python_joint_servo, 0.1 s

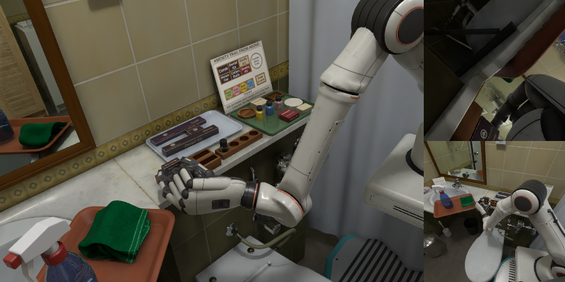R joints -64 41 115 63 -96 -81, 535 513 68, 97 -13 21, 14 99 1, 27, tips 21 34 176, 22 100 178, 9 64 89, -14 61 80, -31 59 72. Torso joints 390. Base. Camera -34 878 577, 63 -55 -55, -71 -69 -12
arm.servo_j([-1.114, 0.718, 2.014, 1.103, -1.683, -1.410])
arm.gripper.move(0.027)
arm.move_thumb(0.021, 0.034, 0.176)
arm.move_index(0.022, 0.100, 0.178)
arm.move_middle(0.009, 0.064, 0.089)
arm.move_ring(-0.014, 0.061, 0.080)
arm.move_little(-0.031, 0.059, 0.072)
torso.move(0.390)
base.move(0.000, 0.000, 0.000)

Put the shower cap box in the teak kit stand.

arm.servo_j([-1.114, 0.732, 2.008, 1.111, -1.698, -1.401])
arm.gripper.move(0.012)
arm.move_thumb(0.023, 0.044, 0.174)
arm.move_index(0.023, 0.091, 0.176)
arm.move_ring(-0.014, 0.061, 0.079)
arm.move_little(-0.030, 0.059, 0.072)
